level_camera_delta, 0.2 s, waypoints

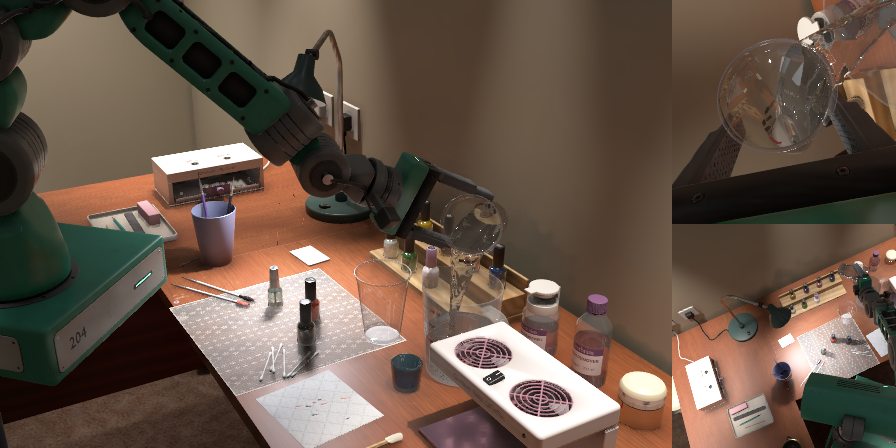R 194 488 1116, 85 45 28, -44 89 -8, 78. Camera 713, -1 40 91, 100 1 0

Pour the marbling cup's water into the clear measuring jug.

R498498496509502496496
